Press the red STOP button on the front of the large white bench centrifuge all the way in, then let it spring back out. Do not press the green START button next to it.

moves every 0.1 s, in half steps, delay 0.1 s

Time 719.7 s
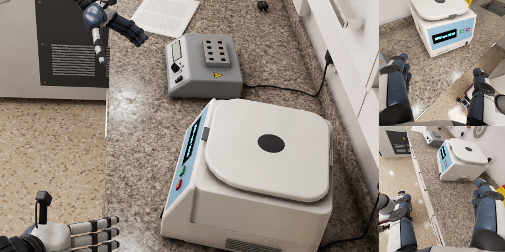C542 R469736434537552577592471475126t500425645i523574647m500574647r477574647e386749363 L474754611565557450438501421126t500576645i523426647m500426647r477426647e363748655

hold
Lt500492504i500504502m500504502r500504502
Lt500462511i500514506m500514506r500514506
Lt500429507i500537510m500537510r500537510
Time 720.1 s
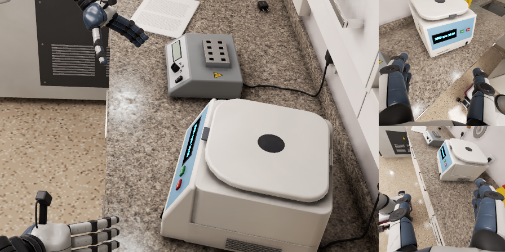C542 R469736434537552577592471475126t500425645i523574647m500574647r477574647e386749363 L474754611565557450438501421126t500575645i523427647m500427647r477427647e363748655

Lt500405489i500557507m500557507r500557507
Lt500414476i500545504m500545504r500545504
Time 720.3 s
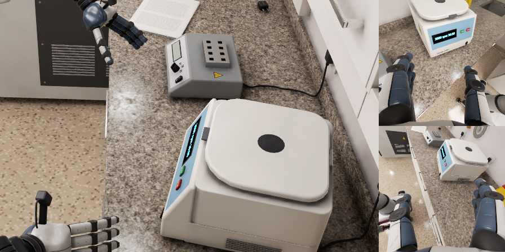C542 R469736434537552577592471475126t500425645i523574647m500574647r477574647e386749363 L474754611565557450438501421089t500547655i523440652m500440652r477440652e363748655

hold
Lt500476487
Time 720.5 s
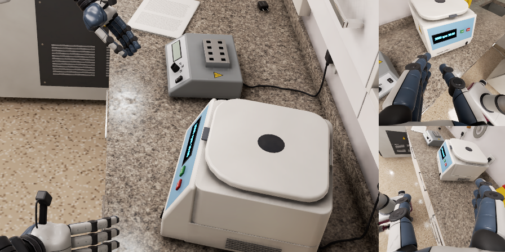C542 R469736434537552577592471475126t500425645i523574647m500574647r477574647e386749363 L474754611565557450438501421000t500491648i523475657m500475657r477475657e363748655

Lt500492495i500509498m500517498r500509498
Lt500496495i500517488m500527489r500517488
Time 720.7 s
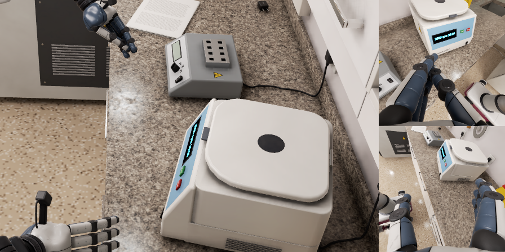C542 R469736434537552577592471475126t500425645i523574647m500574647r477574647e386749363 L474754611565557450438501421000t500480643i523483657m500469658r477483657e363748655

Lt500510501i500509473m500524473r500509473
Lt500515499i500501459m500516456r500501459
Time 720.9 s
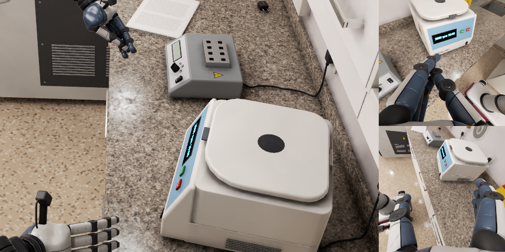C542 R469736434537552577592471475126t500425645i523574647m500574647r477574647e386749363 L474754611565557450438501421000t500482645i523492653m500473657r477492653e363748655

Lt500515500i500489465m500512458r500489465
Lt500518503m500517465
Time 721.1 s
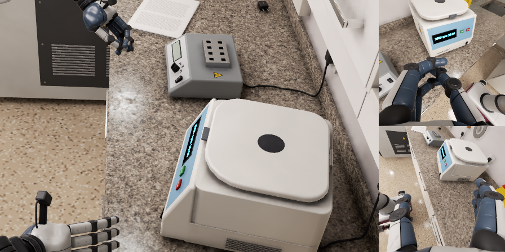C542 R469736434537552577592471475126t500425645i523574647m500574647r477574647e386749363 L474754611565557450438501421000t500483641i523500629m500473644r477500629e363748655

Lm500503486
Lt500506500i500497498m500499496r500497498
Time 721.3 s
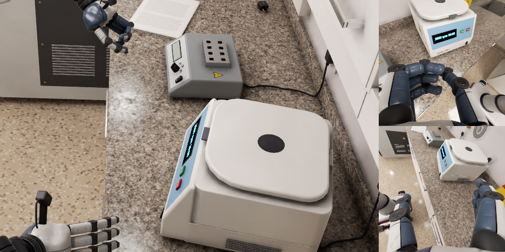C542 R469736434537552577592471475126t500425645i523574647m500574647r477574647e386749363 L474754611565557450438501421000t500496645i523492611m500488613r477492611e363748655

Lt500502500m500499498
L503504488
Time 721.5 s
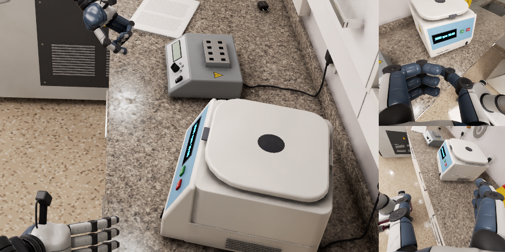C542 R469736434537552577592471475126t500425645i523574647m500574647r477574647e386749363 L474754611565557450438501421000t500499643i523490609m500488610r477490609e363748655

L505508470500498500500m500501499
L508512448502496498500
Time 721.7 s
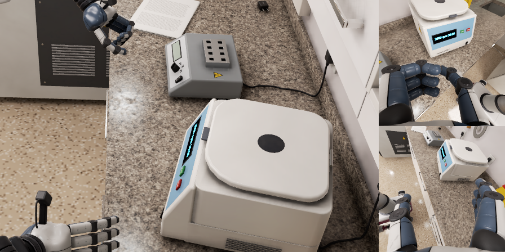C542 R469736434537552577592471475126t500425645i523574647m500574647r477574647e386749363 L474754611565557450438501422000t500501644i523489609m500487609r477489609e363748655

L511518428504494498500
L514524415504492498500t500499500m500501500
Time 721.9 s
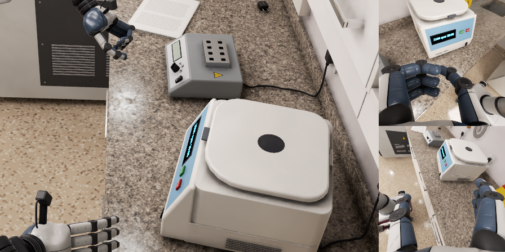C542 R469736434537552577592471475126t500425645i523574647m500574647r477574647e386749363 L475755605566557451439502421000t500501645i523489609m500488609r477489609e364746654

L516526407502492498500
L518526403502492498500
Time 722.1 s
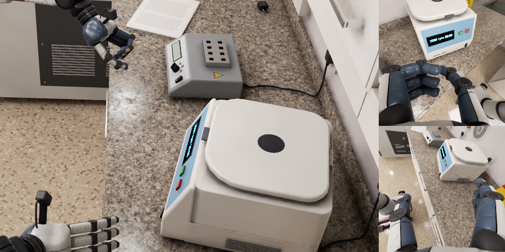C542 R469736434537552577592471475126t500425645i523574647m500574647r477574647e386749363 L477758596567558454442504419000t500501645i523489609m500488609r477489609e367742654

L520526403502492498500
L520526403502492498500
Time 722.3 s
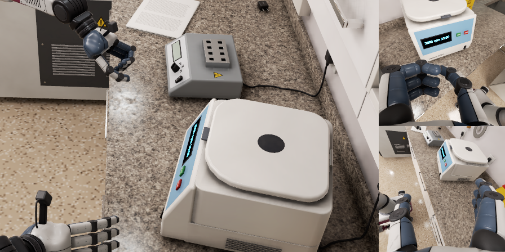C542 R469736434537552577592471475126t500425645i523574647m500574647r477574647e386749363 L479761586569558457444505417000t500500645i523489609m500489609r477489609e372736653

L520528403504492498500
L522528403504494498500e594438456
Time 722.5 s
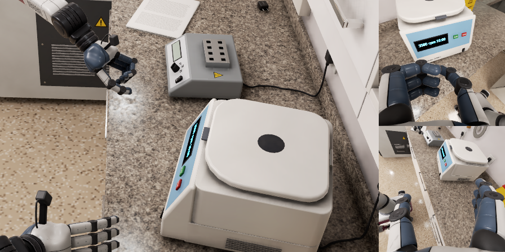C542 R469736434537552577592471475126t500425645i523574647m500574647r477574647e386749363 L481764576570558459447506416000t500500645i523489609m500489609r477489609e379727651

L526528403502494498500e604458449
L528530403502492498500
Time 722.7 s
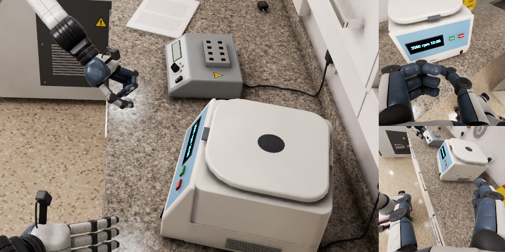C542 R469736434537552577592471475126t500425645i523574647m500574647r477574647e386749363 L484767566572559462449508415000t500500645i523489609m500489609r477489609e389720646

L530530405502492498500
L536530408502492496500e611516435
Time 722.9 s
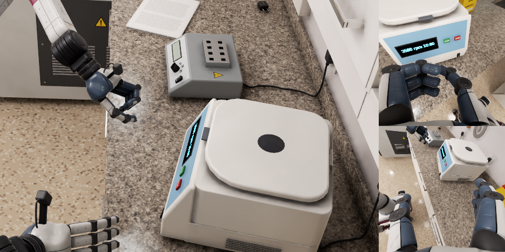C542 R469736434537552577592471475126t500425645i523574647m500574647r477574647e386749363 L486770555573559465451509413000t500500645i523489609m500489609r477489609e401716639

L540532410502492496500e609548439
L546534414502492498500e605568435
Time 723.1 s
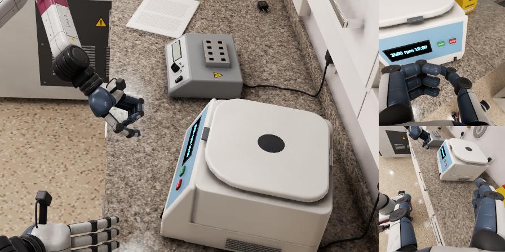C542 R469736434537552577592471475126t500425645i523574647m500574647r477574647e386749363 L490773545574559468453510412000t500500645i523489609m500489609r477489609e413716632

L552536418504492498500e595576432
L555536432502492496500e577576435
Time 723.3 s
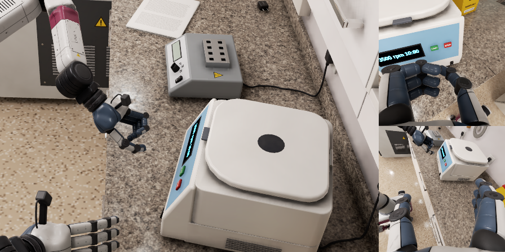C542 R469736434537552577592471475126t500425645i523574647m500574647r477574647e386749363 L495777536575559470456511411000t500500645i523489609m500489609r477489609e424723625

L554532448502492496500e557558444
L547526468
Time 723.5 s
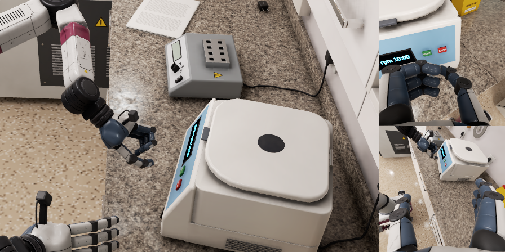C542 R469736434537552577592471475126t500425645i523574647m500574647r477574647e386749363 L501781528576559473458513410000t500500645i523489609m500489609r477489609e433731618

L539520484502496498500
L526512495
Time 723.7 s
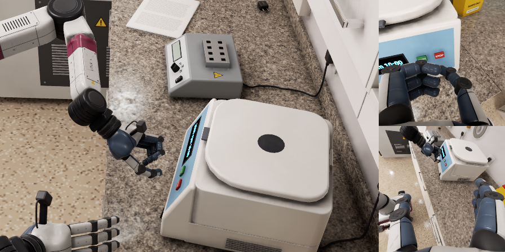C542 R469736434537552577592471475126t500425645i523574647m500574647r477574647e386749363 L506784524577559475460513409000t500500645i523489609m500489609r477489609e437735613

hold
hold
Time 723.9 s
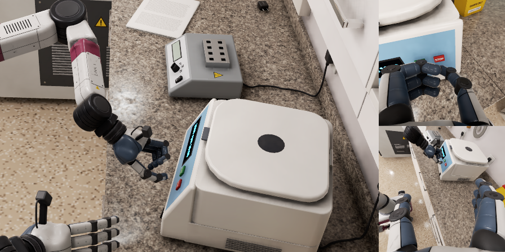C542 R469736434537552577592471475126t500425645i523574647m500574647r477574647e386749363 L509785523577559476461514409000t500500645i523489609m500489609r477489609e439735611

L500500500
hold
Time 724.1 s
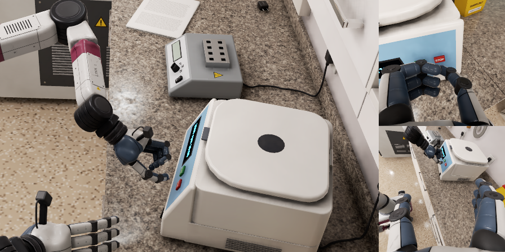C542 R469736434537552577592471475126t500425645i523574647m500574647r477574647e386749363 L509785523578558476461514409000t500500645i523489609m500489609r477489609e439736611

L504502500
L508502500
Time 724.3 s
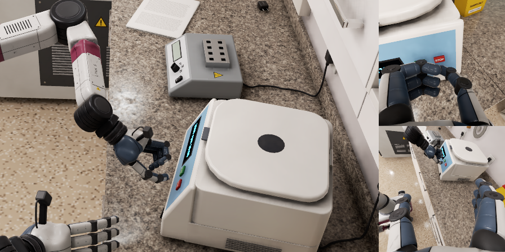C542 R469736434537552577592471475126t500425645i523574647m500574647r477574647e386749363 L509786523578558476461514409000t500500645i523489609m500489609r477489609e439736611

L510504498
L510506498
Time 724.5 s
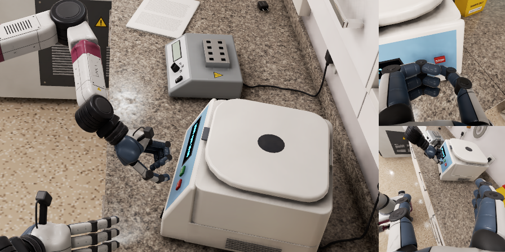C542 R469736434537552577592471475126t500425645i523574647m500574647r477574647e386749363 L510786523578558476461514409000t500500645i523489609m500489609r477489609e439736610

L510506498
L510504498
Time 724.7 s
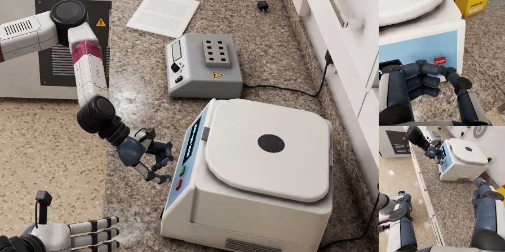C542 R469736434537552577592471475126t500425645i523574647m500574647r477574647e386749363 L511786523578558476461514409000t500500645i523489609m500489609r477489609e439736610

L508504498
L510504498
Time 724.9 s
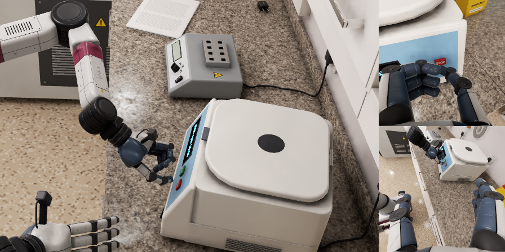C542 R469736434537552577592471475126t500425645i523574647m500574647r477574647e386749363 L512787523578558476461514409000t500500645i523489609m500489609r477489609e440737609

L510504498
L510504498
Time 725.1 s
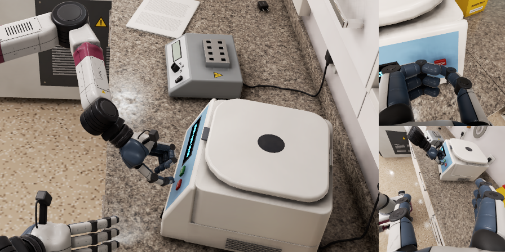C542 R469736434537552577592471475126t500425645i523574647m500574647r477574647e386749363 L513787522578558476461514409000t500500645i523489609m500489609r477489609e440737609

L508504498
L508504498
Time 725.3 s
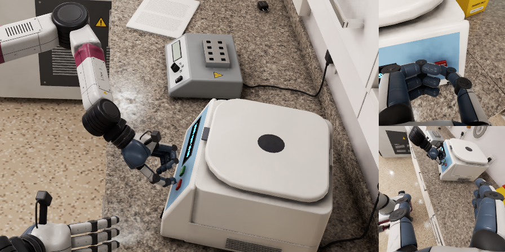C542 R469736434537552577592471475126t500425645i523574647m500574647r477574647e386749363 L514788522578558476461514409000t500500645i523489609m500489609r477489609e440737608

L508504498
L508504498
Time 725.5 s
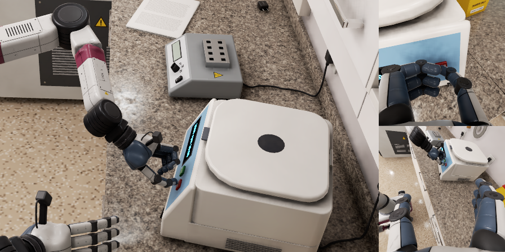C542 R469736434537552577592471475126t500425645i523574647m500574647r477574647e386749363 L515788522578558476461514409000t500500645i523489609m500489609r477489609e440737608

L508504500t500500501
L508504500
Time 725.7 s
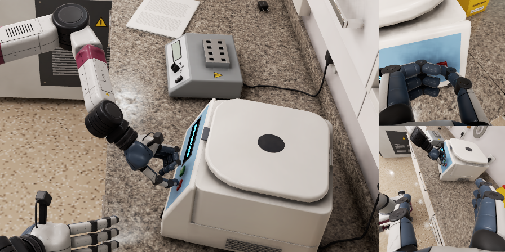C542 R469736434537552577592471475126t500425645i523574647m500574647r477574647e386749363 L516789522578558476461514409000t500500644i523489609m500489609r477489609e441738608

L510504500
L502502500
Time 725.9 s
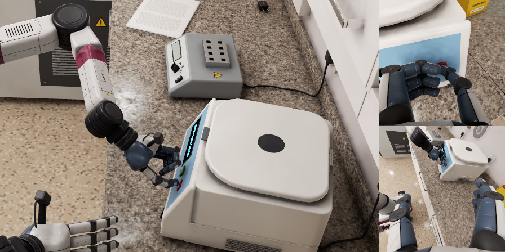C542 R469736434537552577592471475126t500425645i523574647m500574647r477574647e386749363 L516789522578558476461514409000t500499644i523489609m500489609r477489609e441738608

hold
Lt500502501
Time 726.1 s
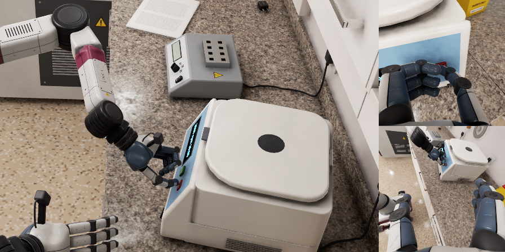C542 R469736434537552577592471475126t500425645i523574647m500574647r477574647e386749363 L516788522578558476461514409000t500499645i523489609m500489609r477489609e441738608

hold
hold
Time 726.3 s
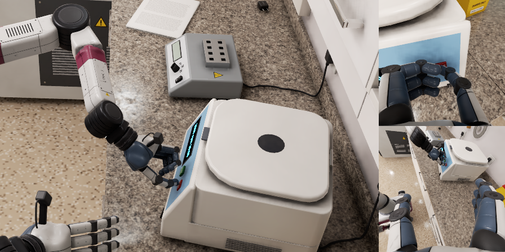C542 R469736434537552577592471475126t500425645i523574647m500574647r477574647e386749363 L516789522578558476461514409000t500499645i523489609m500489609r477489609e441738608

hold
L492496504
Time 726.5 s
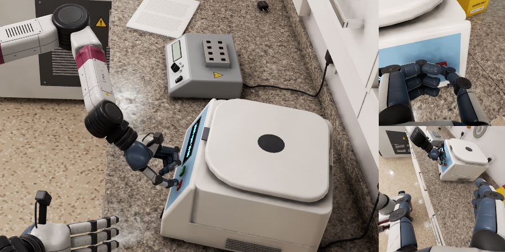C542 R469736434537552577592471475126t500425645i523574647m500574647r477574647e386749363 L516789522578558476461514409000t500499645i523489609m500489609r477489609e441738608

L480490505
L462482506t500502501
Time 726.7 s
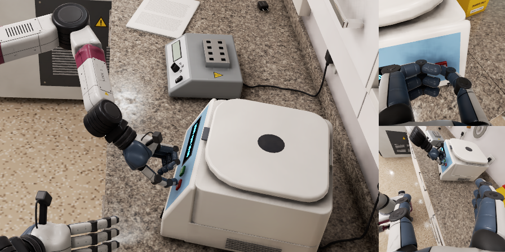C542 R469736434537552577592471475126t500425645i523574647m500574647r477574647e386749363 L514788522578558476461514409000t500500645i523489609m500489609r477489609e440737608

L444474509t500501500
L431468511t500499500
